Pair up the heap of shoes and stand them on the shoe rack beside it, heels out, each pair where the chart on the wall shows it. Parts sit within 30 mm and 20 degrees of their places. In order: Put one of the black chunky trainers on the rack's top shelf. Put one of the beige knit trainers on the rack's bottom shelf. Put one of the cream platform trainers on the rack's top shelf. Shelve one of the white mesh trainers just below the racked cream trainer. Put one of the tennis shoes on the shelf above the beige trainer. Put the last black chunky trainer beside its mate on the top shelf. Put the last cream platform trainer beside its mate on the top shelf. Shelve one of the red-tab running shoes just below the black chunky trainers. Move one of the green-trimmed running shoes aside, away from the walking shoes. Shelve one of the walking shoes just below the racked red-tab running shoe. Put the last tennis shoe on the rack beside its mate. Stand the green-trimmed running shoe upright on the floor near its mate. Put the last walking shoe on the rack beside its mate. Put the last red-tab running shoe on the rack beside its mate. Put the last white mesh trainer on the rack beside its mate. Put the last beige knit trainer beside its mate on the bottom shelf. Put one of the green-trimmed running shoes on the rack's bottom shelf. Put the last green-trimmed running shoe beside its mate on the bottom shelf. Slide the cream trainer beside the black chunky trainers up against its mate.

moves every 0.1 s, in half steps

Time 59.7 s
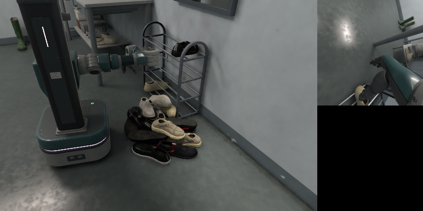C535 R444689644532593519413521545096t515489623i521602625m504604625r487605621l472603603e489623558

hold
hold
hold
hold
hold
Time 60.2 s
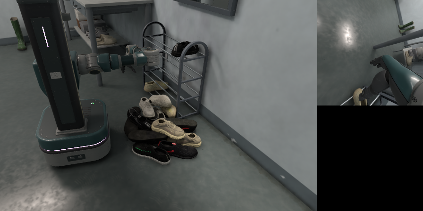C535 R442688644529593521410519540096t515489623i521602625m504604625r487605621l472603603e489623558

R500498500 B501500498
B503502494
B505504487
B508507480
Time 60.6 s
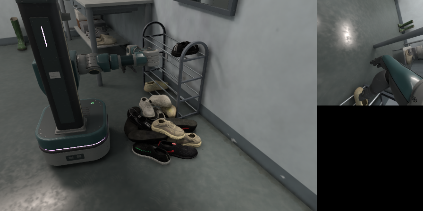C535 R444688644530593520411519543096t515489623i521602625m504604625r487605621l472603603e489623556

B511510472
B514512466
B517514459
B519515453
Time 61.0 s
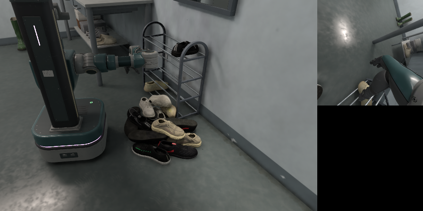C535 R450688641531593517416519550096t515489623i521602625m504604625r487605621l472603603e487623549

B522517447
B524519442
B526521437
B528522432
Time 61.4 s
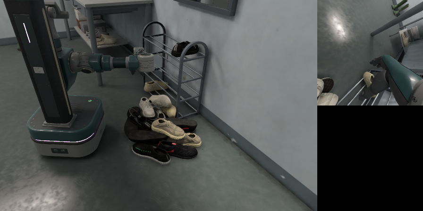C535 R461688633534593512425519564096t515489623i521602625m504604625r487605621l472603603e482623537

B530523427
B532524423
B534525420
B535526418
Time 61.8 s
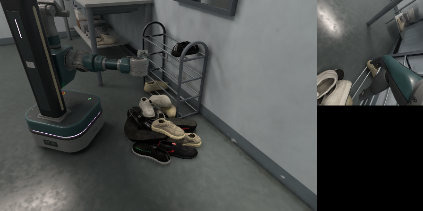C535 R475688620536593503443519580096t515489623i521602625m504604625r487605621l472603603e472623523

B536526416
B536527414
B536527413
B536527413
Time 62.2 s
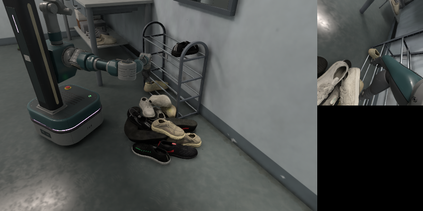C535 R484688603535593494465519592096t515489623i521602625m504604625r487605621l472603603e458623510

B537527413
B537527413
B536527415
B535526417
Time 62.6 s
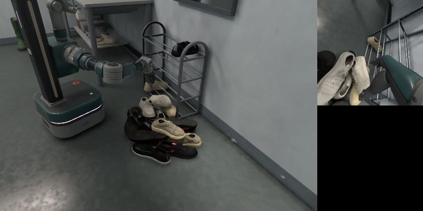C535 R489688585533593485489519598096t515489623i521602625m504604625r487605621l472603603e441623501

B534525419
B532524422
B531524426
B529523430
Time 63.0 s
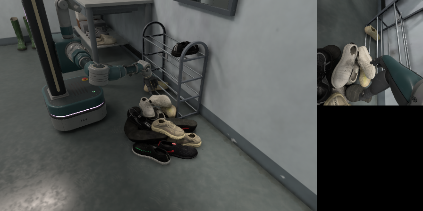C535 R490688567528593479512519598096t515489623i521602625m504604625r487605621l472603603e424623497

B527521434
B525519439
B523518445
B520516451
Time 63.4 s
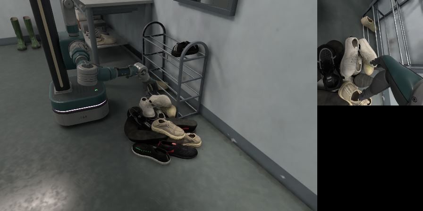C535 R488688555525593474527519595096t515489623i521602625m504604625r487605621l472603603e409623496

B518514456
B515512462
B512511469
B509508477
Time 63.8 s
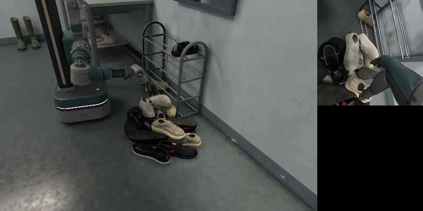C535 R486688547522593472537519591096t515489623i521602625m504604625r487605621l472603603e401623497

B507506484
B504503491
hold
hold
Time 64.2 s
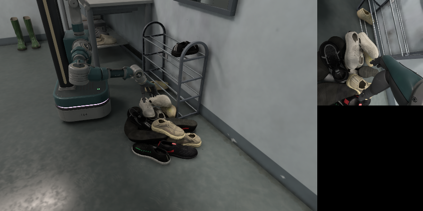C535 R485688545521593471540519590096t515489623i521602625m504604625r487605621l472603603e398623498

hold
R525524493
R551548484
R562564478
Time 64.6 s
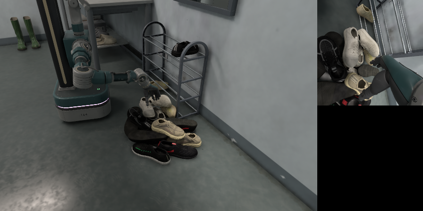C535 R492695542520594471540519590096t515489623i521602625m504604625r487605621l472603603e402628499

R562564478
R552568478
R539568481
R521542488
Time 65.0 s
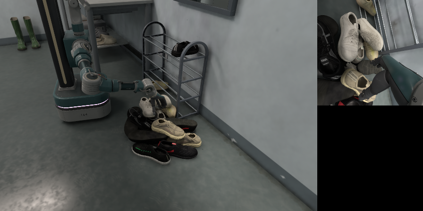C535 R502709538520594471540519590096t515489623i521602625m504604625r487605621l472603603e410640503

hold
R500498500
hold
hold
hold
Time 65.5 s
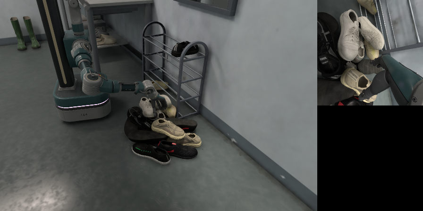C535 R502709537521593471540519590096t515489623i521602625m504604625r487605621l472603603e411641503

R504526492505500491500
R507552484512500483500
R506560479512502483500
R507546484507502487500
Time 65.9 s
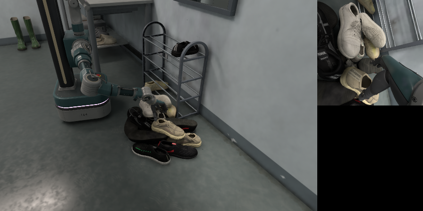C535 R504718535529593476542510590096t515489623i521602625m504604625r487605621l472603603e409642503

R506536488504500492500
R504528489503500495500
R504524492
R505522493
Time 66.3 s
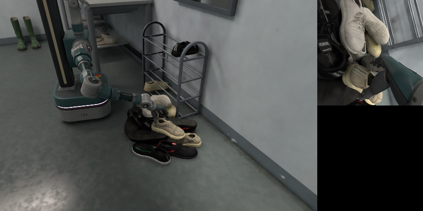C535 R505724532533592479543506590096t515489623i521602625m504604625r487605621l472603603e409646504

R505522493
R505522493
R505522493
R503520495
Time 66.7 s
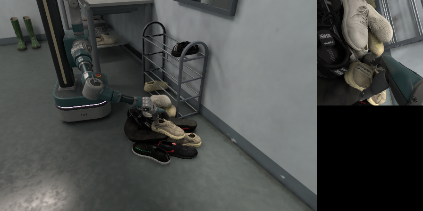C535 R507729531533592479543506590096t515489623i521602625m504604625r487605621l472603603e410650505

R502512496
hold
R500498500
hold
Rt502509501i501505498m500493500r500493500l500495503
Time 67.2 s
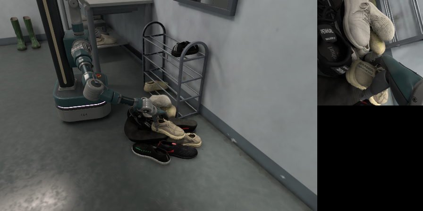C535 R507731530533592478543506590096t515490624i521602625m504604625r487604621l472603603e411651506

Rt503520502i501497501m500481501r500483502l499489505
Rt504530502i501483504m499482501r499481502l496483507
Rt504526499m499484500r500482500l497486505
Rt504532496i500488502m500485500r500482499l499490502
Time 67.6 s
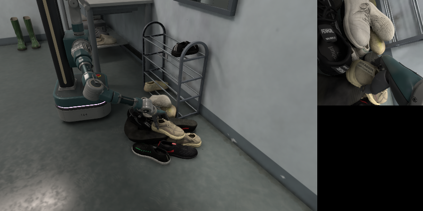C535 R507731530533592478543506590067t519508626i522592628m503587627r486584623l469585611e411651506

Rt505539493i500489501m500484499r501482498l500496501
Ri500489501m500483497r501482497l501496500
Rm501482496r501482497l501496500
hold
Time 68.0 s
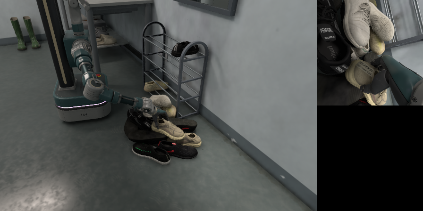C535 R507730530533592478542507590062t520509626i522589628m503583627r486580623l470579611e411651506

Rm501484497r501484497l501496500
Rl502495499
hold
hold
R497478503
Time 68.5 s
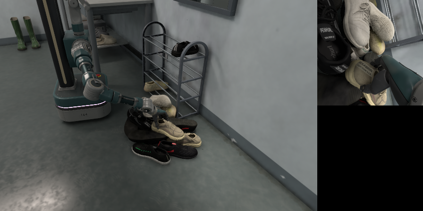C535 R507730530533592478542507590062t520509626i522589628m503583627r486579623l472574610e411651506

R497450503
R500426500
R502418499l501496499
R502408499t494536493r501487497
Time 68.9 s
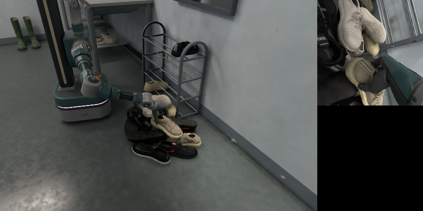C535 R507718530533592478542506590060t528511626i521590628m503582627r486575623l472572610e409644503

R503408500r501486497
R502440499t493535493r502486496
R500476500
Rt492536493
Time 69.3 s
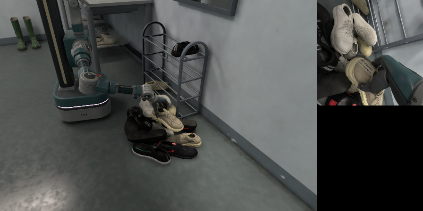C535 R507706530533592479542506590060t529511626i521590628m503581627r486575623l473570609e407638501

hold
R496494501
R473476499
R448452499
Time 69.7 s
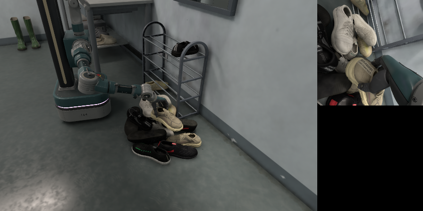C535 R506706530533592479543506590060t528511626i521590628m503581627r486575623l473570609e406636500

R429430514
R424424536503496500500
R423418554510492502500e451424493
R425418566514488504500
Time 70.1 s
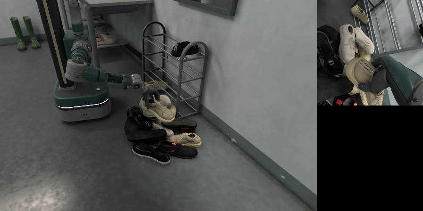C535 R490690537533593482540504592060t528511626i521590628m503581627r486575623l473570609e395616497

R428416576517484505500
R430420582519480505500
R435420586521476506500
R437422587521474506500
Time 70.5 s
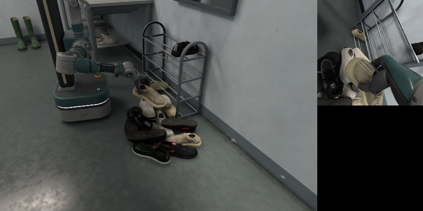C535 R475674554531595498528493596060t528511626i521590628m503581627r486575623l473570609e386608497

R439422590517470505500
R441422592515468503500
R443424595514466501500
R444424597511466501500
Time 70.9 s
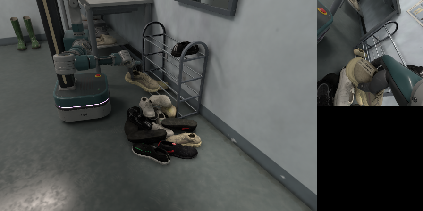C535 R462658573526595515506483598060t528511626i521590628m503581627r486575623l473570609e385610497

R446424598506464498500
R448426601503464495500
R451430601502464493500
R455430601498466491500e651616550
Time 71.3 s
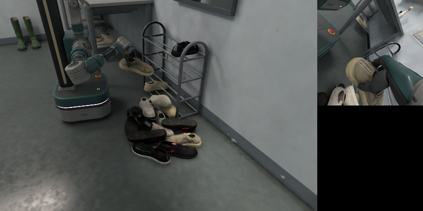C535 R451644595523594524480481596060t528511626i521590628m503581627r486575623l473570609e401625498

R458430604496466488500e676598587
R460432607493468485500e675548618
R461434611488468482500e662498634
R464432614488470479500
